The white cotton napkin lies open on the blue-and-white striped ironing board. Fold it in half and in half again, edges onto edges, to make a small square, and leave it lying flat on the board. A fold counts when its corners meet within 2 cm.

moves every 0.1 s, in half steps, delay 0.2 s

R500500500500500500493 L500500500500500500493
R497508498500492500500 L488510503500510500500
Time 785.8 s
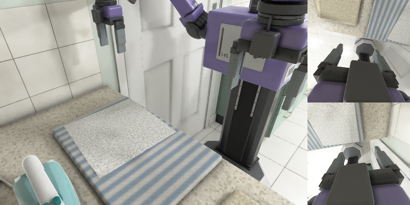C534 R460559415500600500432500573094e500504489 L544556331500600500432500573094e623505358

R491524491500478500481 L469524512500524500487
R485546484500458500500 L440548521497544500500
R478566476500440500487 L413570531497564500487
R474580471500426500500 L393586536496580499500
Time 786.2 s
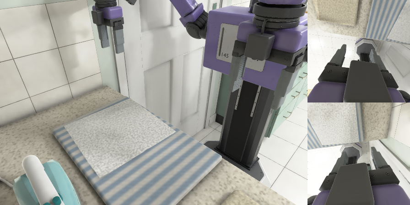C534 R459562415500600500426500567074e498506488 L541559332500600499440500580074e621506358

R471588469500420500487 L383594541497588500487e405556478
R472592467500416500500 L379598543496590502500e400564481
R472592467500416500487 L379598543496590502487e398572487
R472590467500414500500 L379598543496592502500
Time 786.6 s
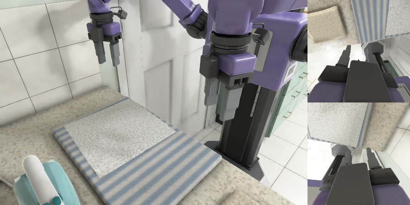C534 R454575410500600500405500533048e492513485 L524572338500600498478502598048e607514355

R470590466497416500493 L379598543496592502492
R471590469497416500500e461568472 L378598545496592502500
R471592469497416500500e464570471 L378598545496592502500
R472588470500418500500e471570469 L382594543496588502500
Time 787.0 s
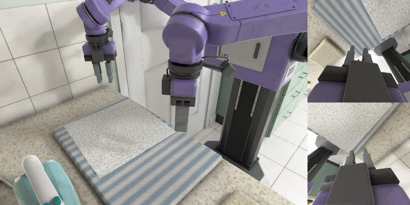C534 R450589405500600500401500488028e485523480 L506587344499600496526504596027e590525355

R474582471500424500500e478566466 L390590539496582502500
R479570475499434502500 L408576532498570503500
R483554480499448502500 L430560525498556503500
R489536487499466502500 L453538517498538503500
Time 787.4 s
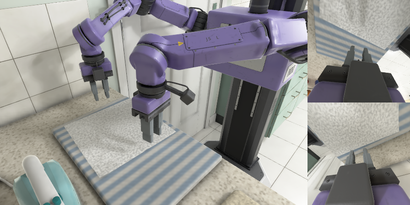C534 R446602400501600500414501449028e481533475 L489601350497600496565505576027e574541363

L475520511
hold
R501502498
L498500499
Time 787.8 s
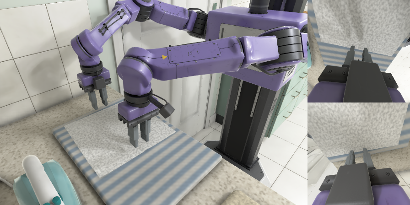C534 R444606399500600500423500437028e481537473 L483606353495600496577506564027e568547368

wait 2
R500502500 L500502500
R501516498 L498516499
R501530498 L498530496
R501536498 L498536496
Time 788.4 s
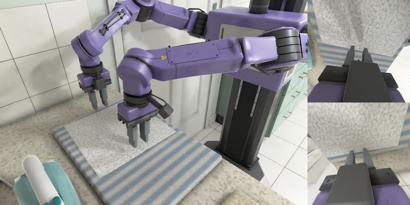C534 R445607399500600500423500437028e481537473 L483606353495600496577507564027e568547368

R501534498 L498534496
R501526498 L500528500
R502522501 L500522500
hold
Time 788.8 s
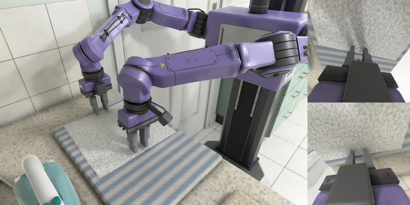C534 R445612398500600500422500437028e480539472 L482612352495600496577507564027e568550368

R500506500
R502504501500498500500 L503506502501500498500
R503506502 L506508505502500497500
R506506505500496500500 L510508510505498494500
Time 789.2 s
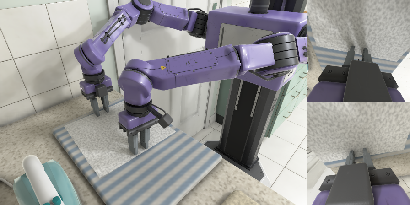C534 R445613398500600500423500437027e480539472 L482613352495600496577507564027e567550368

R509506509 L513508512506498492500
R509506509501496498500 L512508514506496492500
R507506508 L511508513508498493500
hold
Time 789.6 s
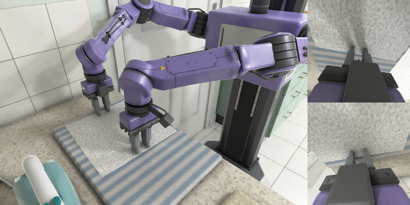C534 R446613399499600500424499435027e480538473 L484613354498600498576503565027e567551368

R500506503500500500492 L504508505504500498493
R500506503500500500500
R499504502500500500495 L502506501500498500490
L500506500500498500495
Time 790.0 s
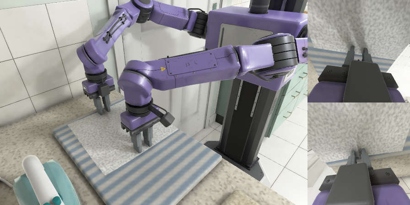C534 R447613400500600500424500435019e480538474 L485613355500600500576500565020e567551368

R497506500500500500495 L500508500501500498492
L498506499501500498500
R497504500500500500497 L498506499501500498497
hold
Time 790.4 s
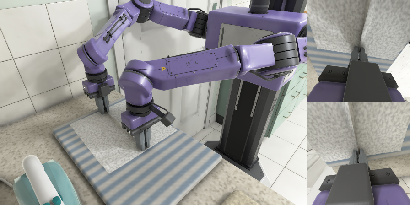C534 R447613400500600500424500435009e480538474 L485613355500600500576500565008e567551368

R498506499501500498495 L498508499500500500500
L498506499
R498504499
hold
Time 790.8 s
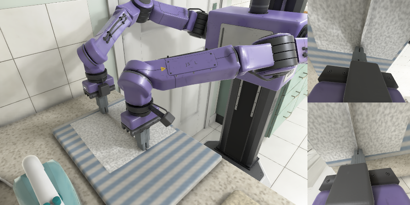C534 R447613400500600500424500434002e480538474 L485613355500600500576500565002e567551368

hold
R500486497499500502500 L500488497
R502466494 L502466494499500502500
R505436484495500504500e505476506 L506438485498500503500
R513412472494500505500e512468501 L514412473495498506500e530448472
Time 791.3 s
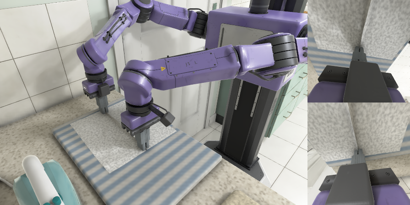C534 R446612399500600500425500434002e480537474 L485612354500600500576500565002e568550368

R521398454491498509500e518464489 L525400456493498510500e543440462
R529396437492498511500e526462472 L534396440490496510500e552438456
R533402420492496511500 L540402425489496512500
R538408411490496510500 L543408417490496510500
